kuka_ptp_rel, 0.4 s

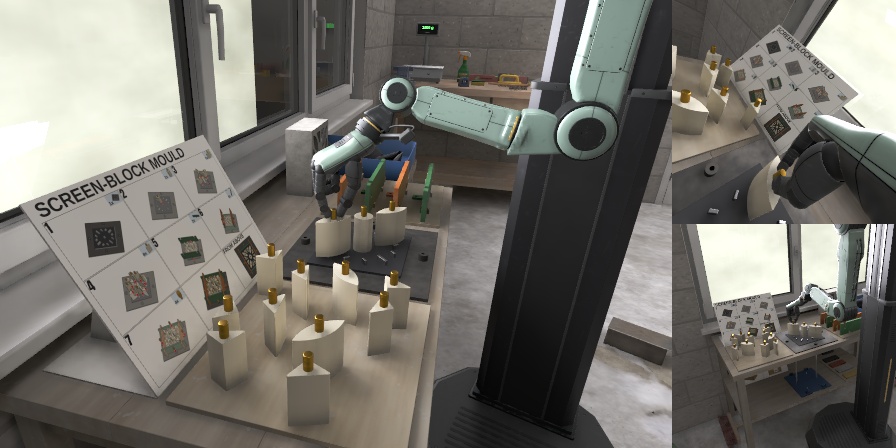R joints 76 -5 107 21 -68 -33, 270 -412 121, 3 -3 -100, 71 -70 4, 0, tips 20 43 148, 22 68 150, 8 54 76, -14 51 68. Torso joints 765. Base. Camera 1012 54 466, -78 -48 -40, -53 84 2

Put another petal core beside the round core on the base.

PTP_REL {A1 -0.02, A2 -0.05, A3 -0.81, A4 0.11, A5 0.81, A6 -0.31}
SET_thumb({thumb_x -0.2, thumb_y -1.9, thumb_z 0.8})
SET_index({index_x -0.6, index_y 2.3, index_z 0.5})
